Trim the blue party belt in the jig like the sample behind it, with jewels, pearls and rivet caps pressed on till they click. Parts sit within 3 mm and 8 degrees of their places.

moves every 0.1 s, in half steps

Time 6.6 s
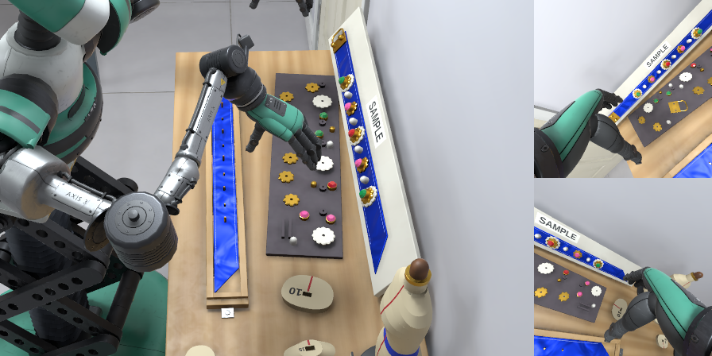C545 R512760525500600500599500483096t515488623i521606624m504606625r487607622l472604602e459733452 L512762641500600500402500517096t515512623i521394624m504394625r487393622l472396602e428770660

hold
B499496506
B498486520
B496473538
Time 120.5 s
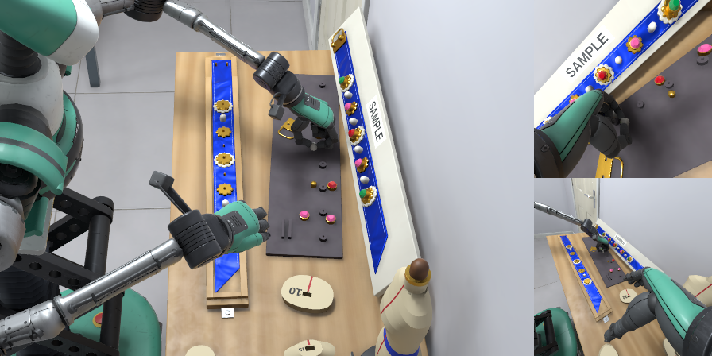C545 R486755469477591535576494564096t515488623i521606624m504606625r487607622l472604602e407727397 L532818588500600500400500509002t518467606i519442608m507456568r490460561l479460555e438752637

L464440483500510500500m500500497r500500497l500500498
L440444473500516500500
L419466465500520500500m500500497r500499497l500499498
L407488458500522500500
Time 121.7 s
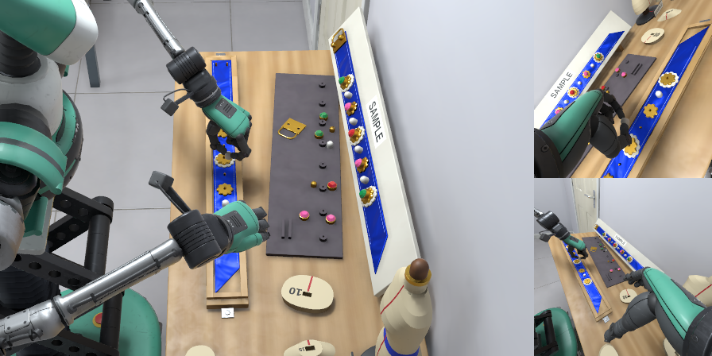C545 R486755469477591535576494564096t515488623i521606624m504606625r487607622l472604602e407727397 L484808568500600500411500545003t518467607i519442608m507455563r490457556l478459551e416744650

L488520495
L498518499
L500516500
L500510500
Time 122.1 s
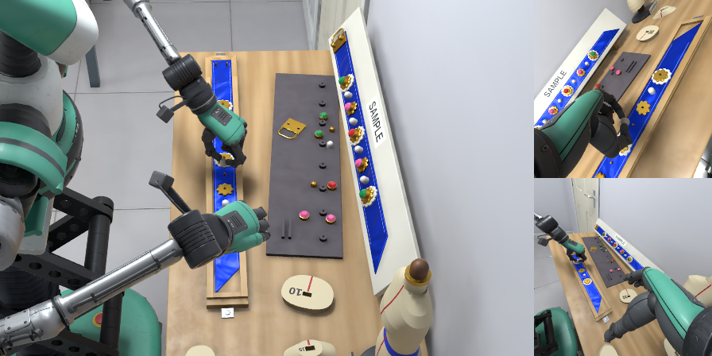C545 R486755469477591535576494564096t515488623i521606624m504606625r487607622l472604602e407727397 L483812567500600500411500546003t518467606i519442608m507455563r490457556l478459551e416745650

hold
hold
hold
L502514499
L502528501
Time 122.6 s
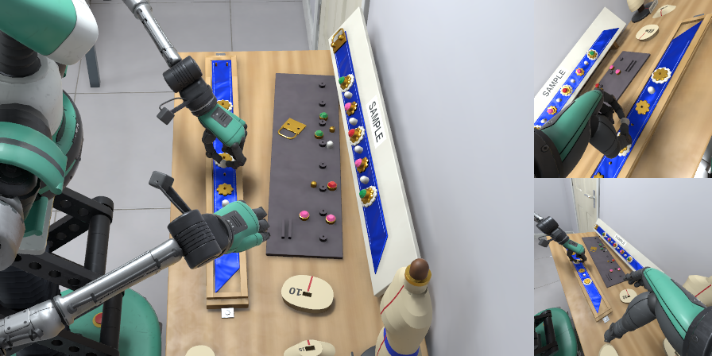C545 R486755469477591535576494564096t515488623i521606624m504606625r487607622l472604602e407727397 L483814567500600500411500546003t518467606i519442608m507455563r490457556l478459551e416746649

L501528502
L501522502
L500516500
L500512500
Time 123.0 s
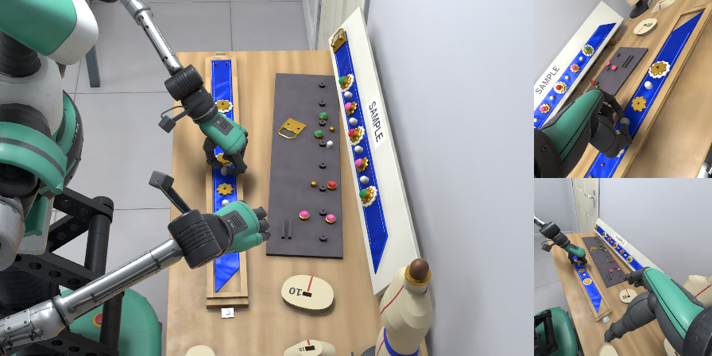C545 R486755469477591535576494564096t515488623i521606624m504606625r487607622l472604602e407727397 L483819567500600500411500546003t518467606i519442608m507455563r490457556l478459551e417748649

L498506501
hold
L500500500
L500500500
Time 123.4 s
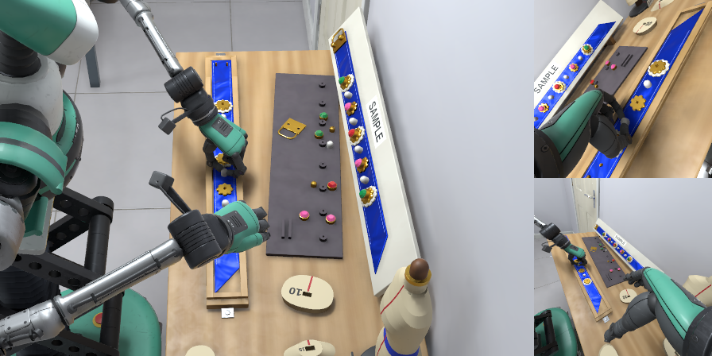C545 R486755469477591535576494564096t515488623i521606624m504606625r487607622l472604602e407727397 L483820567500600500411500546003t518467606i519442608m507455563r490457556l478459551e417748649

Lt501490495i501511494m500500501r500500501
L500502500t502482489i503518487m500500502l500500501
L500504500t503474482i506525480m500500501
L500508500
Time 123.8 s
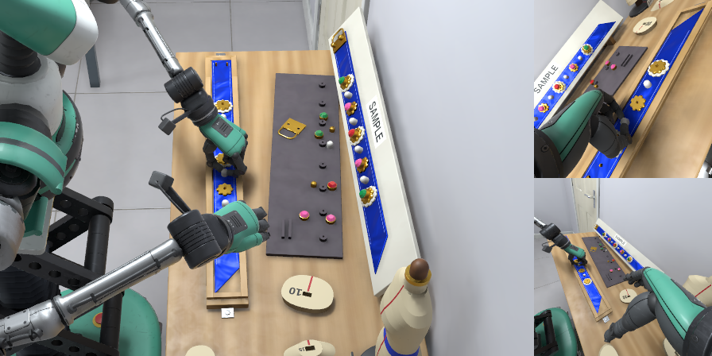C545 R486755469477591535576494564096t515488623i521606624m504606625r487607622l472604602e407727397 L483820567500600500411500546002t518466606i518442608m507455564r490457557l478459552e417748649

L500514500t503473481i506526479m500500499l500500499
L500520500501500502500r500500499
L499526502
L499530502
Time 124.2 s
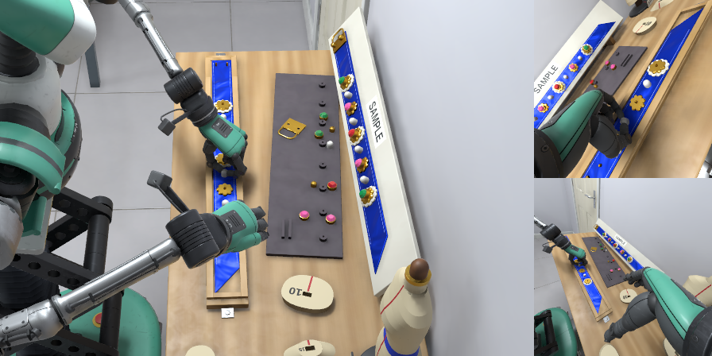C545 R486755469478591535576494564096t515488623i521606624m504606625r487607622l472604602e407727397 L483820567501600500411501546002t518466606i518442608m507455563r490457556l478459551e417749649

L501530502
L501530502
hold
L501520502
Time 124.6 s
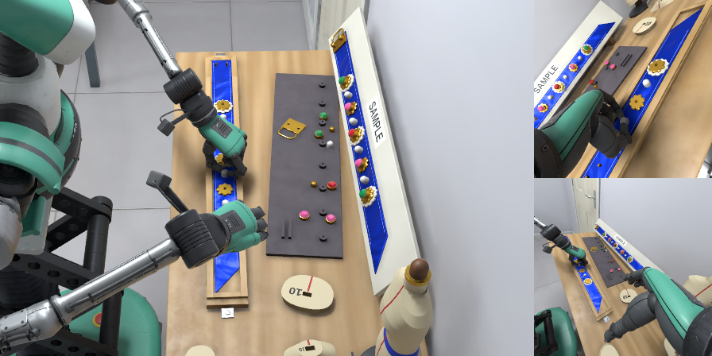C545 R485755469478591535576494564096t515488623i521606624m504606625r487607622l472604602e407727397 L483820567501600499411501546002t518466605i518441607m507455563r490457556l478459551e417749649

L500512500
L500506500
L500500500
L500500500
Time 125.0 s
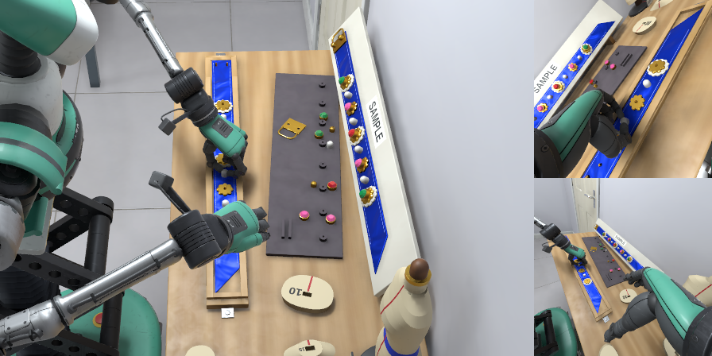C545 R486755469477591535576494564096t515488623i521606624m504606625r487607622l472604602e407727397 L483820567499600500411500546002t518466606i518442608m507455563r490457556l478459551e417749649

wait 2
Lt502485492i503515491
L500500500t500501500i500501500
Li500499500
Lt500502500i500498500
Lt500503500i500497500
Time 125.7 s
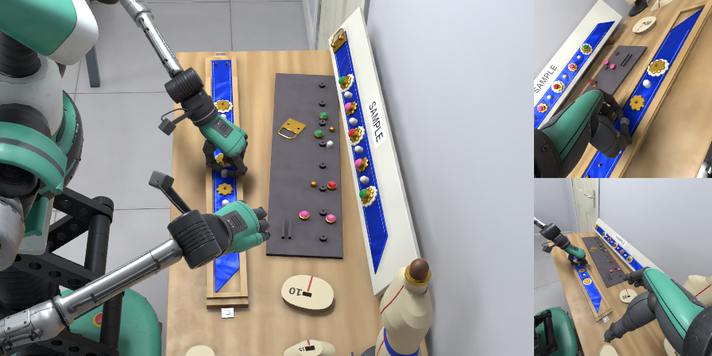C545 R486755469477591535576494564096t515488623i521606624m504606625r487607622l472604602e407727397 L483820567499600500411499546004t518467607i518440609m507455563r490457556l478459551e417749649

Lt500503500i500497499
Lt499508500i499491499m500501504r500501504l500500502
Lt499508501i499491500m500500506l500501503
Lt499505500i499493500m500500506r500502507l501502506
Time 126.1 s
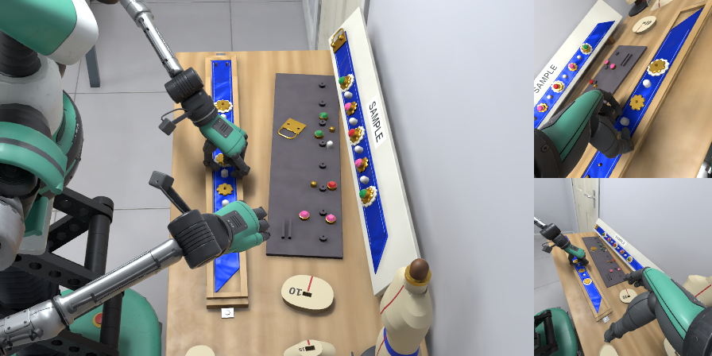C545 R486755469477591535576494564096t515488623i521606624m504606625r487607622l472604602e407727397 L483820567499600500411499546017t517476607i517431608m507456568r490458559l478460553e417749649

Lm499500506r500500504l501501503
Lm499501505r500499503
Lr500500502l500500502
Lm500500502l500500503
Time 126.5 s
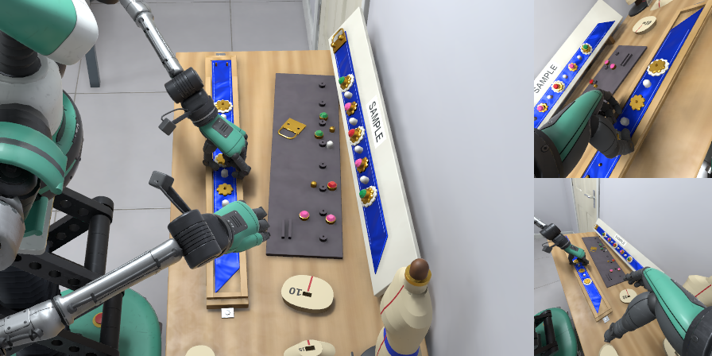C545 R486755469477591535576494564096t515488623i521606624m504606625r487607622l472604602e407727397 L483820567499600500411499546018t517476607i517430608m506457573r490458564l478460557e417749649

Ll500500502
Lr500501501l501500502
hold
L500492500r500501501
L500480500
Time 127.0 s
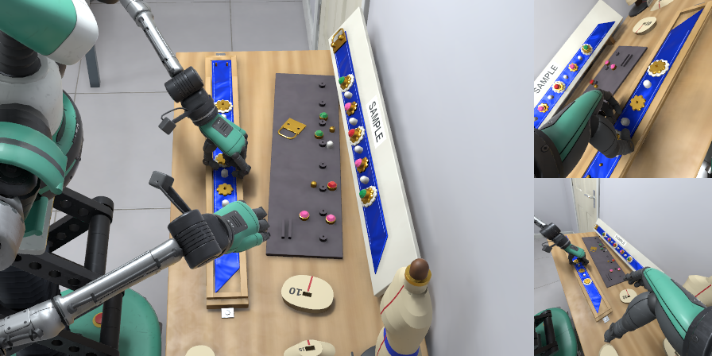C545 R486755469477591535576494564096t515488623i521606624m504606625r487607622l472604602e407727397 L483819567499600500411499546018t517476607i517430608m506456574r490460565l479461559e417748649

L507464496500502500500r500500501e505484503
L520448488500506500500e516482500
L540448474500508500500
L567462456500512500500
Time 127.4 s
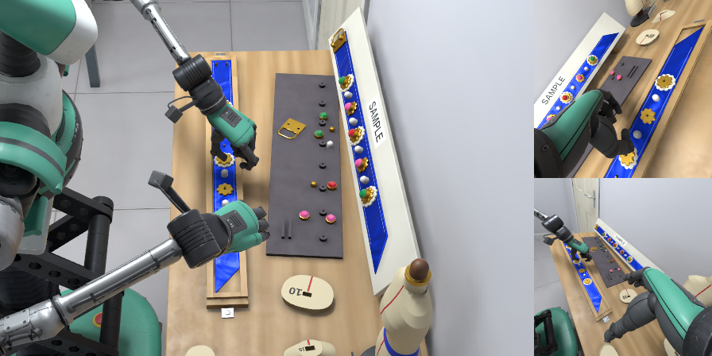C545 R486755469478591535576494564096t515488623i521606624m504606625r487607622l472604602e407727397 L489809564500600500413499550018t517476607i517430608m506456574r490460566l479461560e421746648

L586480445500514500500
L593492440500516500500
L591498441499516498500
L591498441499516498500e578508438
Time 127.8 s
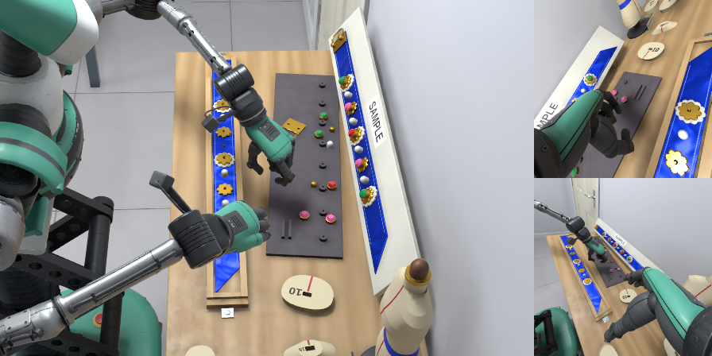C545 R486755469477591535576494564096t515488623i521606624m504606625r487607622l472604602e407727397 L509808551499600501420499560018t517476607i517430608m506456574r490460566l479461560e439751637

L586502445499516498500e571504436
L581508448499514498500
L564518461499508498500
L541528476499506498500
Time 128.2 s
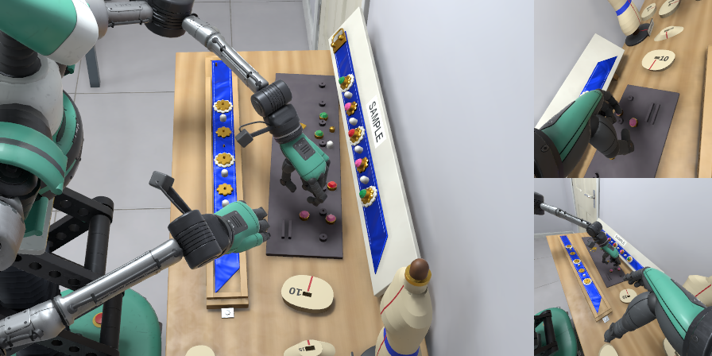C545 R486755469477591535576494564096t515488623i521606624m504606625r487607622l472604602e407727397 L524810541500600501426499567018t517476607i517430608m506456574r490460566l479461560e452752623

L520526490
L506514498
hold
hold
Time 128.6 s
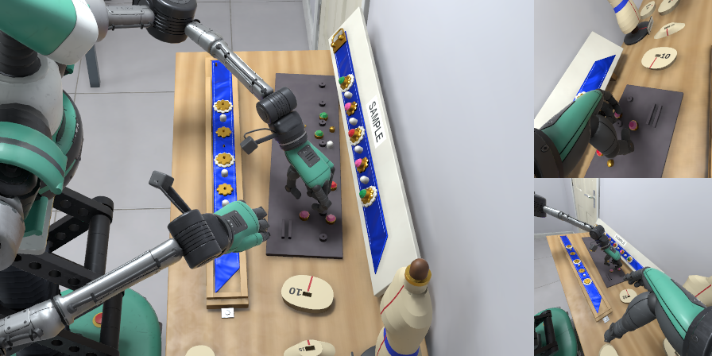C545 R486755469477591535576494564096t515488623i521606624m504606625r487607622l472604602e407727397 L526813540500600501426499568018t517476607i517430608m506456574r490460566l479461560e454754621

L500520500
L500540500
L498542501
L500532500
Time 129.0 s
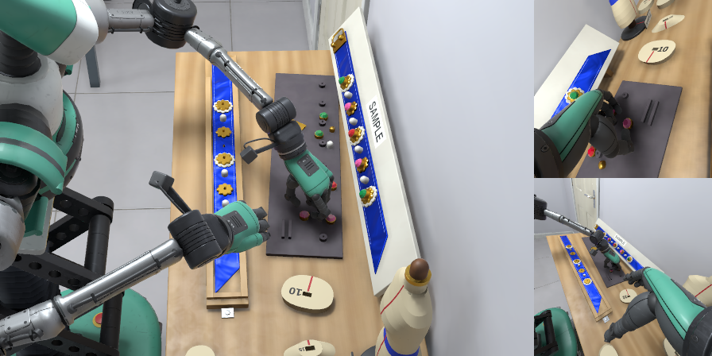C545 R486755469477591535576494564096t515488623i521606624m504606625r487607622l472604602e407727397 L526820540500600501426500568018t517476607i517430608m506456574r490460566l479461560e453756620

L500522500
L498516501
L500508500
hold
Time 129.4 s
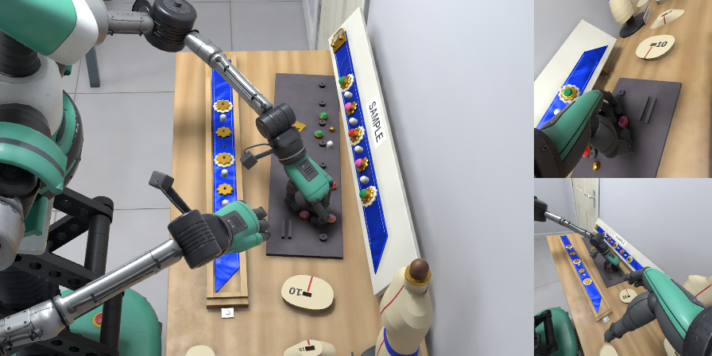C545 R486755469477591535576494564096t515488623i521606624m504606625r487607622l472604602e407727397 L526823540500600501426500568018t517476607i517430608m506456574r490460566l479461560e453758619

L500500500
hold
Lt500497500i500503500
Lt501495500i501505500
Li501505500
Li500505500
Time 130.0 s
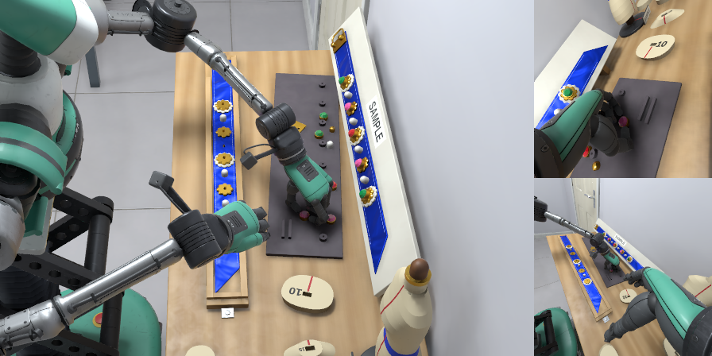C545 R486755469477591535576494564096t515488623i521606624m504606625r487607622l472604602e407727397 L526823540500600501426500568012t517472607i518434608m506456574r490460566l479461560e453758619

Li500505500
Lt500499500i500505500
Lt500498500i501505500
Lt500501499i500501499
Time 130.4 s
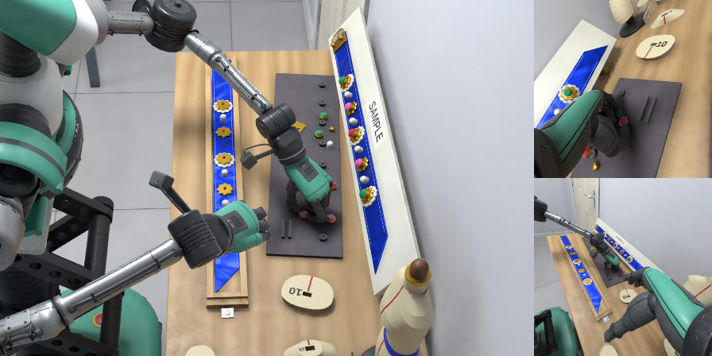C545 R486755469477591535576494564096t515488623i521606624m504606625r487607622l472604602e407727397 L526823540500600501426500568008t518471607i518439608m506456574r490460566l479461560e453758619

Lt500498498i500503498m500500499r500500499l500500499
Lt501494497i501505497m500500497r500500497l500500497
L500498500t500492497i501507497
L500490500m500500497r500500497
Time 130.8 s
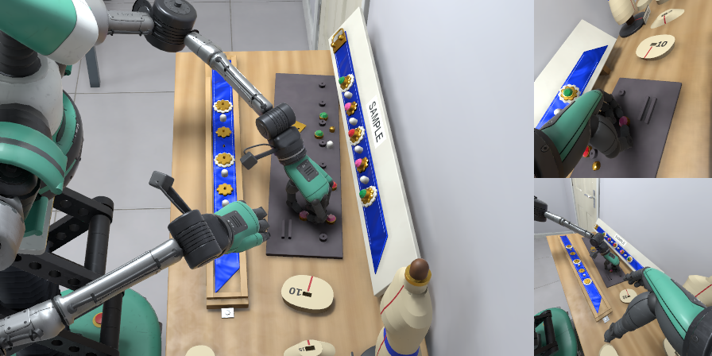C545 R486755469477591535576494564096t515488623i521606624m504606625r487607622l472604602e407727397 L526823540500600501426500568007t518470606i518439608m506456571r490460564l479460557e453758619

L498480501t500493497i501509496m500500497r500500497l501499498
L498466501m500500497l501499498e503480510
L492452502500502500500i502509496m500500497r500500497l500499498
L472438510500506500500
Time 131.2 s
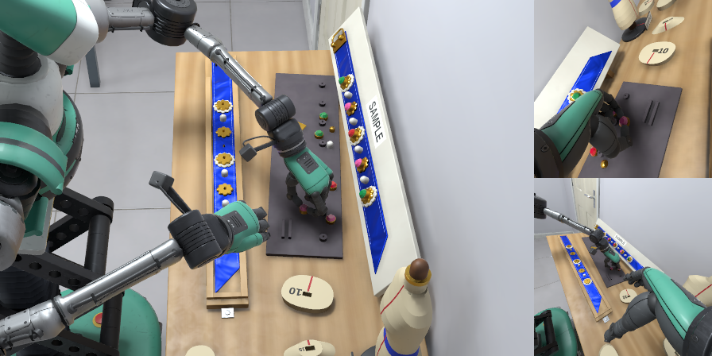C545 R486755469477591535576494564096t515488623i521606624m504606625r487607622l472604602e407727397 L525816540501600501427500568006t518469607i518439608m506456568r490460561l479459555e453755621

L447434519498508501500t501493496m500500497r500500497l500500498
L421452530498510501500
L404476535501514502500m500500497r499499498l500499498
L396494538501514502500
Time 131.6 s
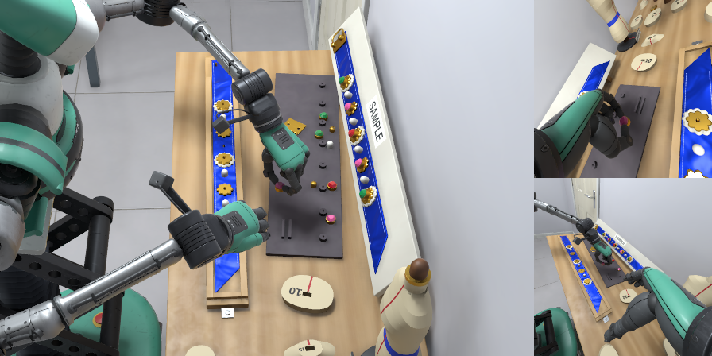C545 R486755469477591535576494564096t515488623i521606624m504606625r487607622l472604602e407727397 L510806546501600500432500573006t518469607i519439608m506456565r490460558l479459553e444750633

L396498538501514502500e429480559
L402502536501512502500m500499499r500499499l500500499e431478551
L414504533501510502500
L434510523501508502500
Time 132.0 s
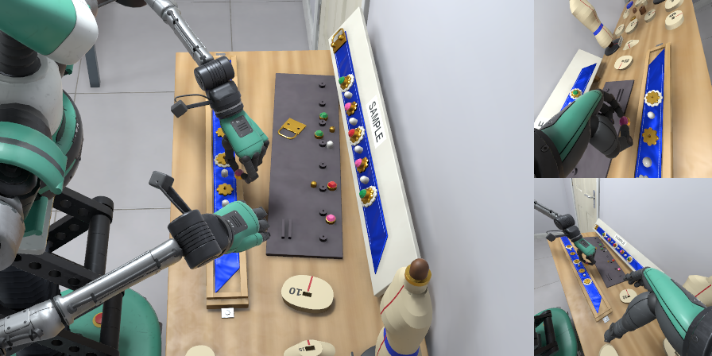C545 R486755469477591535576494564096t515488623i521606624m504606625r487607622l472604602e407727397 L490806554501600500438500579007t518469607i519439608m506456563r490458557l478458552e430746644

L456516514r500498499
L477520508
L493520504501502502500
L500516500
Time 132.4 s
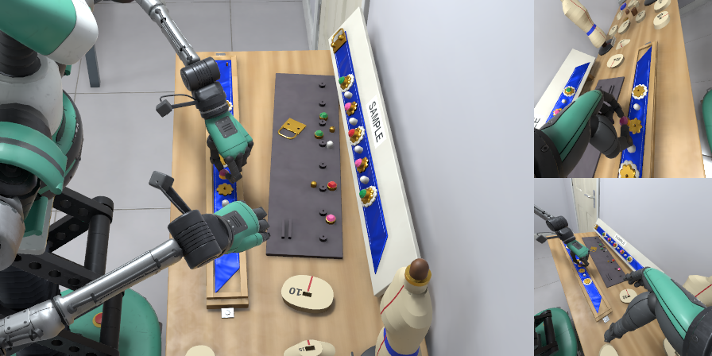C545 R486755469477591535576494564096t515488623i521606624m504606625r487607622l472604602e407727397 L484810556500600500440500580007t518469607i519439608m506455563r490457556l478458551e425746646

L500512500
L500506500
L500502500
hold
hold
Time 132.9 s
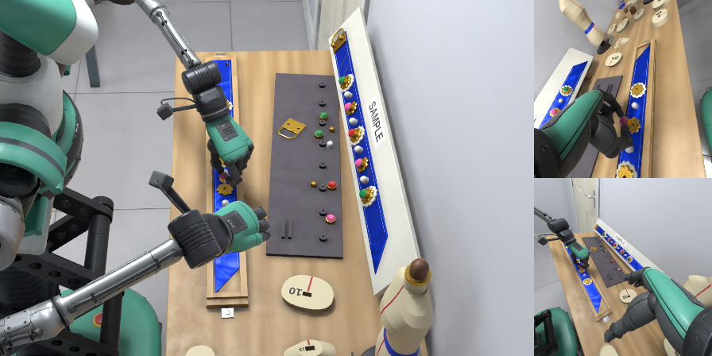C545 R486755469477591535576494564096t515488623i521606624m504606625r487607622l472604602e407727397 L484812556500600500441500580007t518469607i519439608m506455563r490457556l478458551e425747646

L500514500500494500500
L501528502500490500500
L501528502500492500500
L500520500
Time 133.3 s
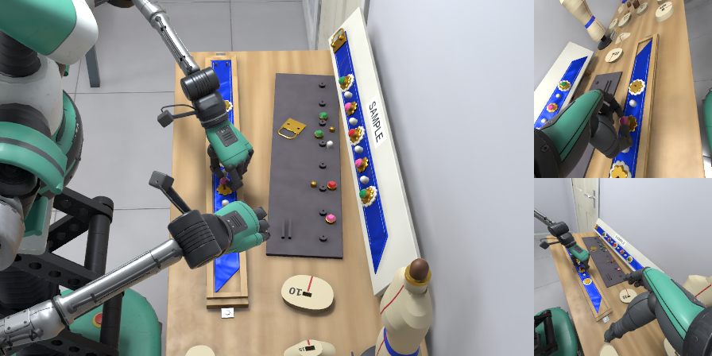C545 R486755469477591535576494564096t515488623i521606624m504606625r487607622l472604602e407727397 L484816556500600500437500577007t518469607i519439608m506455563r490457556l478458551e425749645

L500516500
L500514500
hold
hold
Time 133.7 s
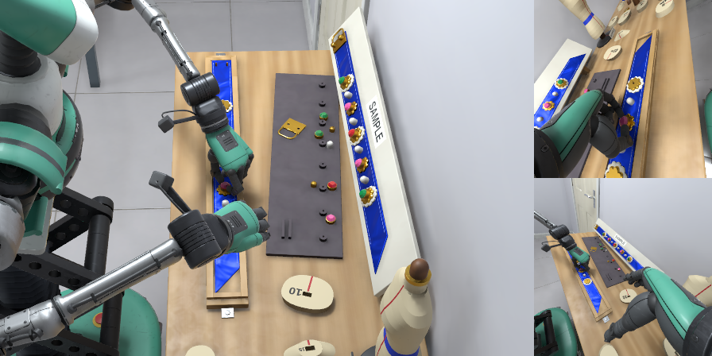C545 R486755469477591535576494564096t515488623i521606624m504606625r487607622l472604602e407727397 L484819556500600500437500577007t518469607i519439608m506455563r490457556l478458551e426750645

hold
L498502501t501486493i502515492m500500501r500501501
L498506501t503477487i505522485l501500501
L500510500t503474483i506525481
